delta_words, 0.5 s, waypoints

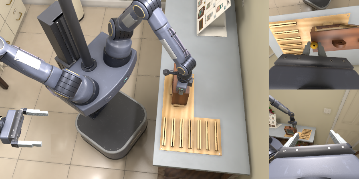R -377 856 331, 98 21 0, 4 -16 -99, 110. L 168 1203 658, 0 100 0, 30 0 96, 24. Base. Camera 2169, -5 87 48, 100 6 0

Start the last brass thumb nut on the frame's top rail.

R right 0 tipaway 0 L right 1 down 1 away 1 cw 62 close 24 B500500500
